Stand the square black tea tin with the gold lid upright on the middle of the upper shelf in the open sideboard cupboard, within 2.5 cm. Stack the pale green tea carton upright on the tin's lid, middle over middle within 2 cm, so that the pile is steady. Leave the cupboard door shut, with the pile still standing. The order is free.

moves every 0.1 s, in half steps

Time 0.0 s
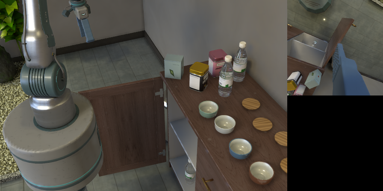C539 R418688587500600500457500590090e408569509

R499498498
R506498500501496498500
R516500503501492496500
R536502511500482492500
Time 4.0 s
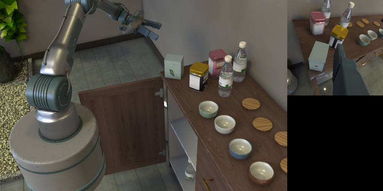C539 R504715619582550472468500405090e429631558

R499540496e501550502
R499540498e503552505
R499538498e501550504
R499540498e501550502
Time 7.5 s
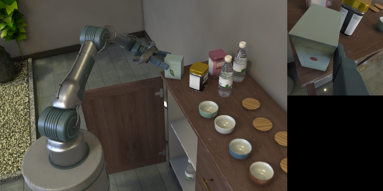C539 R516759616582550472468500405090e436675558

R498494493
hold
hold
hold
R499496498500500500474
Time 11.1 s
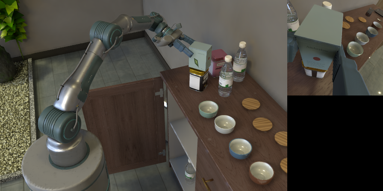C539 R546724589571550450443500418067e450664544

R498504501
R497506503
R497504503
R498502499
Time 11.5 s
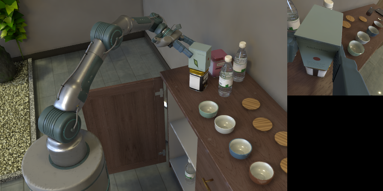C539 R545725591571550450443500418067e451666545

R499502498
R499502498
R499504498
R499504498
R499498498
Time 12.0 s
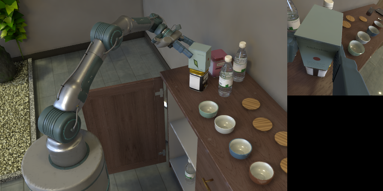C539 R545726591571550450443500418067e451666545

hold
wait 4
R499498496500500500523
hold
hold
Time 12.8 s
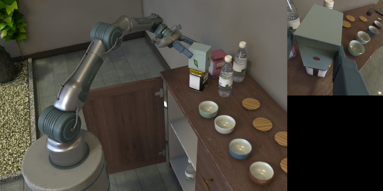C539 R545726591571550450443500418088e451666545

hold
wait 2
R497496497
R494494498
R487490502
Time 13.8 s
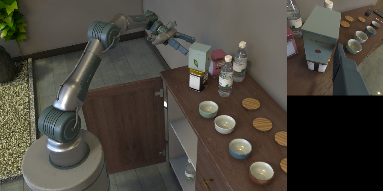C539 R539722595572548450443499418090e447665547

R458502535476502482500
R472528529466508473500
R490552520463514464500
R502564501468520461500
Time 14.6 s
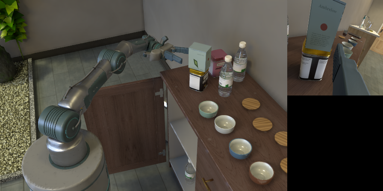C539 R535738599569502428428499431090e449710563

hold
hold
hold
hold
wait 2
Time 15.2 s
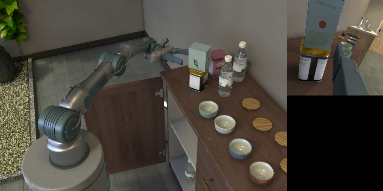C539 R535739598569501427427500431090e450712563

R498496493
hold
R498496493
hold
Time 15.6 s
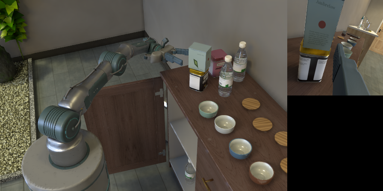C539 R535739597569501427427500431090e450711563

hold
R497502495
R497514495e502540501
R497532495e502558501
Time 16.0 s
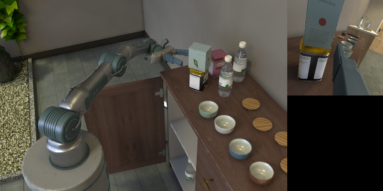C539 R535742597568501427427500432090e450713563

R499546496e502568501
R499548496e502568501
R498550493e502568501
R497546495e500562500
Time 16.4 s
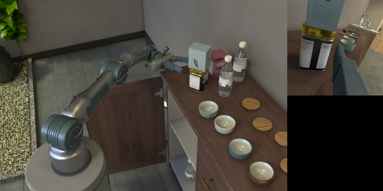C539 R535753597568501427427500432090e450725563

R497532495500500500500e500552500
R497514495
hold
hold
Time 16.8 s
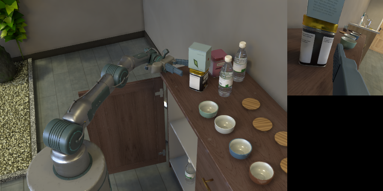C539 R535756597568501427427500432090e450729563

hold
R497500495
hold
R502498492
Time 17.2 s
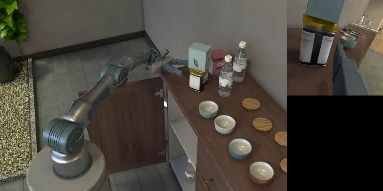C539 R535757597568501427427500432090e450729563

R508500488501500498500
R517502478
R525502472
R529498465
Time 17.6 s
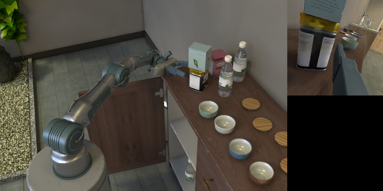C539 R539758594568500427427500432090e452728561

R530498463
R526496468500500500500
R521498471
R518496476
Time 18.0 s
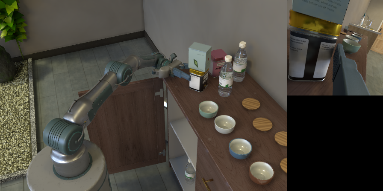C539 R545758588568500427427500432090e456723559

R516496480
R513498483
R508498486
hold
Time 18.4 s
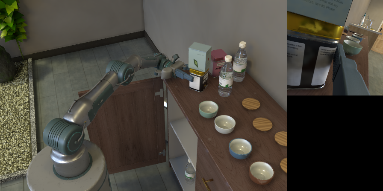C539 R548758585568500427427500432090e457721557

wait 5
R499496498
hold
hold
R497498497500500500472
hold
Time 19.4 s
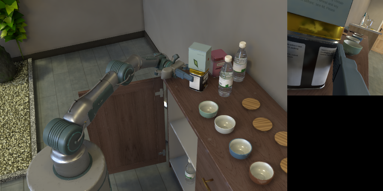C539 R548758585568500427427500432087e457721557

hold
R499496496
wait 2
R499494496
R499492496
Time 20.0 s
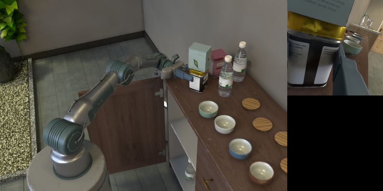C539 R548758585568500427427500432078e457721557

R497486497501498498500
R496480501501496498500
R495474503501492498500
R495474503501486498500
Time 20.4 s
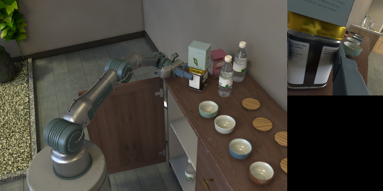C539 R547755586571500429429500429078e456717557

R493470502501480496500
R491472502501476498500
R487476500501474498500
R482482497501470498500
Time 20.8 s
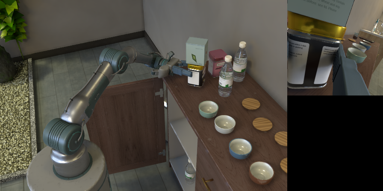C539 R546750587582498442442501418078e452701554

R479486494501466498500
R478488489500464500500
R477492485500464500500
R476494482500466500500
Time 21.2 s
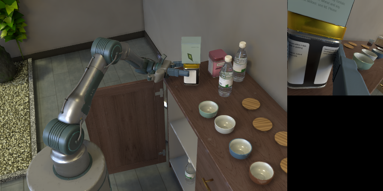C539 R541749585594498466466500406078e447684548

R471496479500466500500
R468496476500466500500
R463496470500466500500
R460498465500466500500
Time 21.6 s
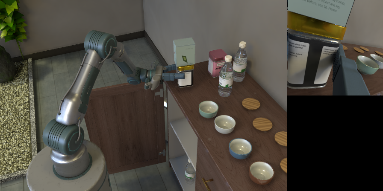C539 R534749581600498491491500400078e443671540

R456500458500468500500
R454502453500470500500
R450502450500474500500
R447502447500476500500
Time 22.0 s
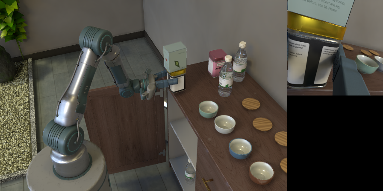C539 R525750572599499515515499401078e441663531

R443504445502480501500
R445508446502486501500
R450514450502490501500
R457522456500494500500
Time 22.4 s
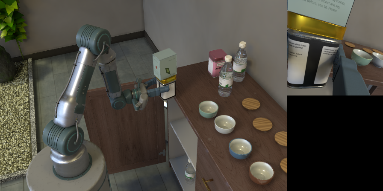C539 R513752561596500527527500404078e441659527

R465532462501496498500
R471540470
R480552477
R486560485
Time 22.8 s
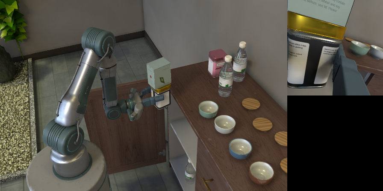C539 R507761554596500529529500404078e444667534

R492570491
R495574496
R499576498
R499576498
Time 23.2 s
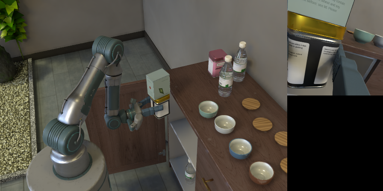C539 R506777554596499529529500404078e451684546

R499578498
R499578498
R499576498
R499576498501498502500
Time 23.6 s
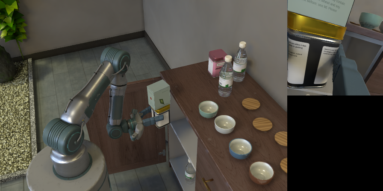C539 R506794554596499529529500404078e456703553

R499576498
R499578498
R499578498
R498576499
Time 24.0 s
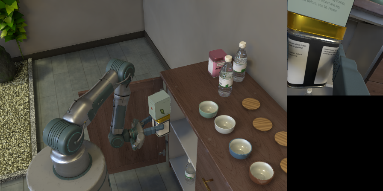C539 R506811554596499529529500404078e458721557

R499576498
R499576498
R499576498
R499572498
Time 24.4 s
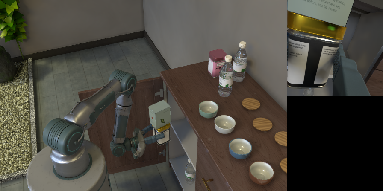C539 R506828554596499529529500404078e459738558

R499564498
R499556498
R499544498
R499534498
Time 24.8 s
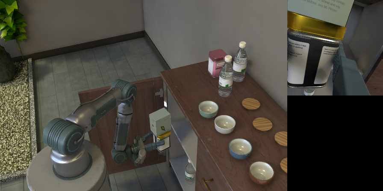C539 R505841553596500529529500404078e459750557

R499522498
R499514498
hold
hold
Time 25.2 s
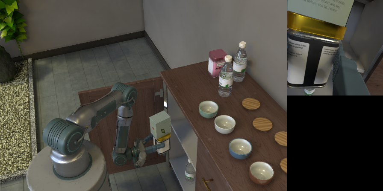C539 R505845553596500529529500404078e458754556

R499496498
hold
hold
R504498499
R511498503
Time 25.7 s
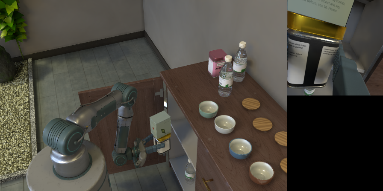C539 R506845553596500530530500404078e459754556

R523502507
R533504510
R545506511
R554506516
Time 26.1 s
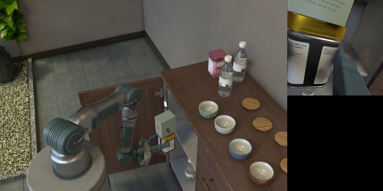C539 R514847556596500529529500404078e463754553

R565504520
R571504519
R573504520
R573502520500500500500
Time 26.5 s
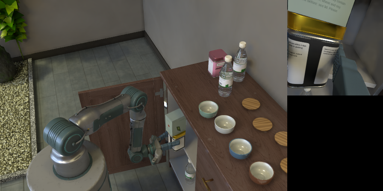C539 R529848561596500529529500404078e471754547

R573500520
R573500520
R573500522
R573500520
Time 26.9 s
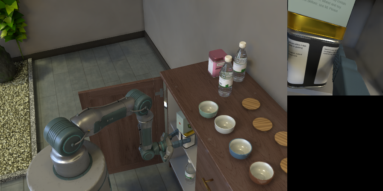C539 R545850566596500529529500404078e476755541

R573498520
R573498520
R573498520
R573498522
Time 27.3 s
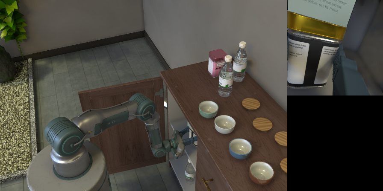C539 R560850570596500529529500404078e480758536

R570498519
R568498518
R561500518500500500500
R557504517
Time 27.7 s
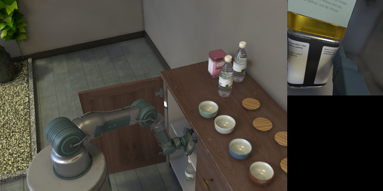C539 R575851575596500529529499404078e482764532

R550506515
R543506511
R533506508
R524506505
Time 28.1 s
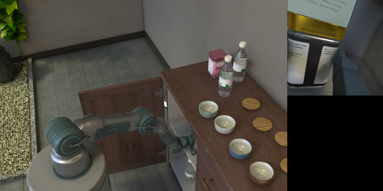C539 R583854577596500529529499404078e481772528

R513504504
R506502502
R502498501
hold
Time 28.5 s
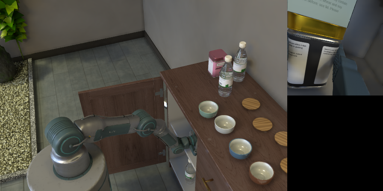C539 R585855578596500529529499404078e480776527

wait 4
R499494502
hold
hold
hold
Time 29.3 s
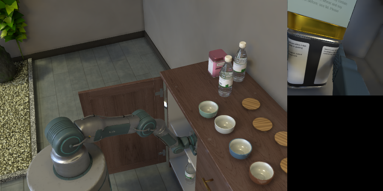C539 R585855578596500529529499404078e480776527

R499498498
R499502498
R499504498
R499504498
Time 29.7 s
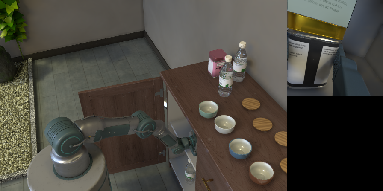C539 R585856578596500529529499404078e479778527

R498500499
R498500499
R498500499
R499502498
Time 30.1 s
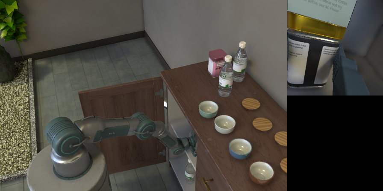C539 R585857578596500529529499404078e478780526

R499500498
R499502498
R499504498
R499496498
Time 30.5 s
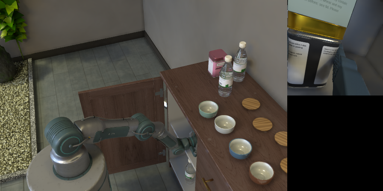C539 R585857578596500529529500404078e478781526

hold
R496496499500500500500
hold
hold
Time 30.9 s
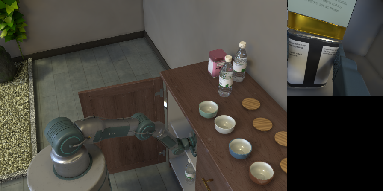C539 R585857578596500529529500404078e478780526

hold
R499496498498500499512
hold
hold
hold
